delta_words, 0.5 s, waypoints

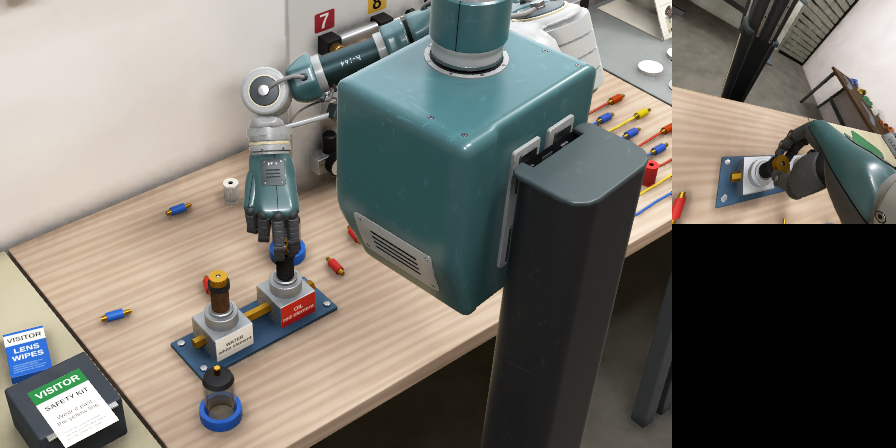R -70 997 1182, -1 100 0, 10 0 -100, 17, tips 16 32 124, 24 63 125, 5 65 126, -9 40 64, -21 39 57. Base. Camera 1136, 0 63 78, 100 -1 0

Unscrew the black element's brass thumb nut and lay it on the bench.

R left 1 up 1 near 1 ccw 65 close 15t503531487i497485495m500481491r499500495l500500496 B500500500
